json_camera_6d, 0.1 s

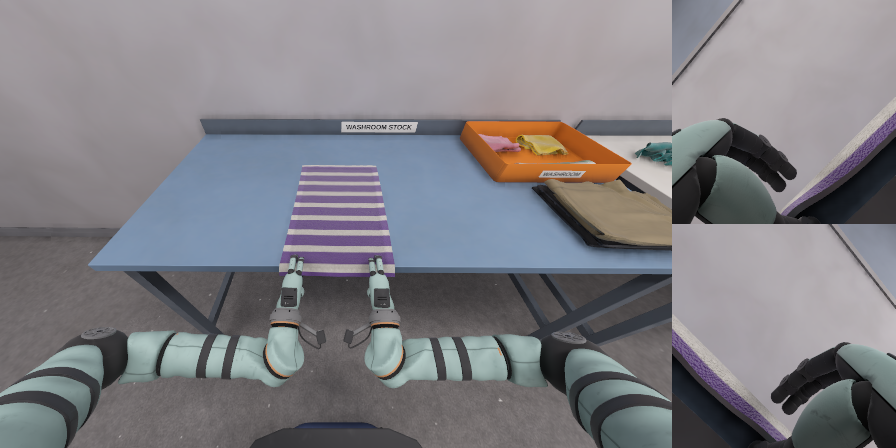R 93 115 572, 1 -31 95, 1 -95 -31, 33, tips 13 16 104, 18 62 105, 4 62 105. L -91 113 570, 2 -32 95, -1 95 32, 33, tips 13 -16 104, 17 -61 105, 3 -61 106. Base. Head 0 34. Camera 1296, 0 -69 -72
{"right": {"position": [0.093, 0.115, 0.572], "rotation": [-1.000, -0.016, 0.008, 0.013, -0.950, -0.313], "gripper": 0.033, "thumb": [0.013, 0.016, 0.104], "index": [0.018, 0.062, 0.105], "middle": [0.004, 0.062, 0.105]}, "left": {"position": [-0.091, 0.113, 0.570], "rotation": [1.000, 0.016, -0.014, -0.011, 0.948, 0.318], "gripper": 0.033, "thumb": [0.013, -0.016, 0.104], "index": [0.017, -0.061, 0.105], "middle": [0.003, -0.061, 0.106]}, "base": [0.000, 0.000, 0.000], "head": [0.000, 0.599]}

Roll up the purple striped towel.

{"right": {"position": [0.093, 0.116, 0.572], "rotation": [-1.000, -0.016, 0.008, 0.013, -0.950, -0.313], "gripper": 0.026, "thumb": [0.013, 0.019, 0.104], "index": [0.018, 0.057, 0.105], "middle": [0.004, 0.057, 0.105]}, "left": {"position": [-0.091, 0.113, 0.569], "rotation": [1.000, 0.016, -0.014, -0.011, 0.948, 0.318], "gripper": 0.025, "thumb": [0.013, -0.020, 0.104], "index": [0.017, -0.056, 0.105], "middle": [0.003, -0.055, 0.106]}, "base": [0.000, 0.000, 0.000], "head": [0.000, 0.597]}
